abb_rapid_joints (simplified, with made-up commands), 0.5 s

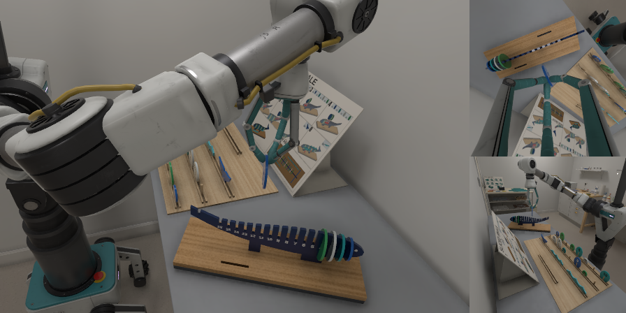R joints 138 56 -108 76 -71 111 98, 557 -359 1083, -5 3 -100, -21 98 4, 1, tips 0 -6 198, 8 5 200, -5 1 198. Torso joints 224. Base. Camera 321 -785 1429, 29 76 -59, 95 -32 5
MoveAbsJ [137.5,56.2,-107.8,75.9,-70.8,110.6,97.9], v10, fine, tool0;
g_MoveTo 1.0;
Set_thumb [0.0,-6.4,198.2];
Set_index [7.9,5.0,199.6];
Set_middle [-4.9,0.9,198.2];
Set_torso [224.2];
Set_base [0.0,0.0,0.0];

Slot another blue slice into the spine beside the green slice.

MoveAbsJ [132.7,50.9,-110.5,48.3,-77.0,111.0,83.1], v300, fine, tool0;
g_MoveTo 3.8;
Set_thumb [0.0,4.0,194.0];
Set_index [-9.5,-5.5,191.6];
Set_middle [9.5,-5.4,192.2];
Set_base [0.0,0.1,0.0];
